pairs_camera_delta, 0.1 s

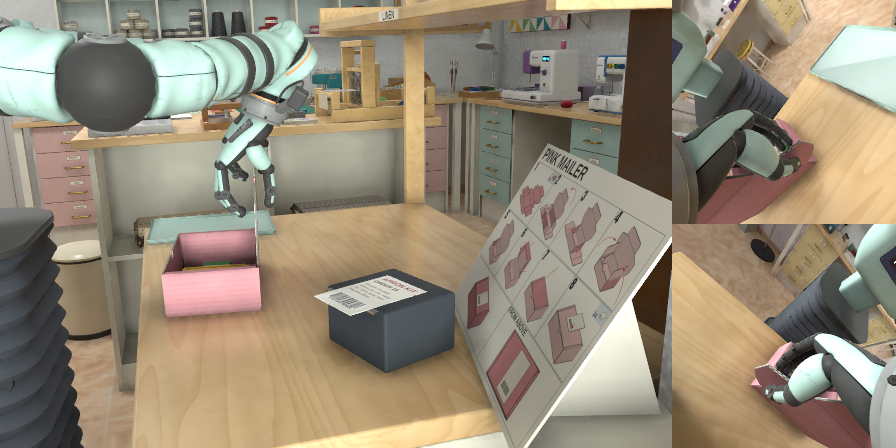R -112 -27 886, 28 92 28, -95 30 -4, 26, tips 13 20 104, 17 59 105, 4 59 105. L -144 -92 1131, 27 92 28, 95 -30 5, 18, tips 13 -26 103, 18 -55 104, 4 -58 104. Base. Camera 1142, -3 -97 -26

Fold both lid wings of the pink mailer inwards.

R: position x=+0 y=+0 z=+1 grip=-5 thumb thumb_x=+0 thumb_y=+3 thumb_z=+0 index index_x=+0 index_y=-3 index_z=+0 middle middle_x=+0 middle_y=-4 middle_z=+0 | L: position x=+0 y=+0 z=+0 grip=+2 thumb thumb_x=-1 thumb_y=+1 thumb_z=+1 index index_x=+0 index_y=+0 index_z=+1 middle middle_x=+0 middle_y=+2 middle_z=+1 | base forward=+0 left=+0 turn_left=+0.0
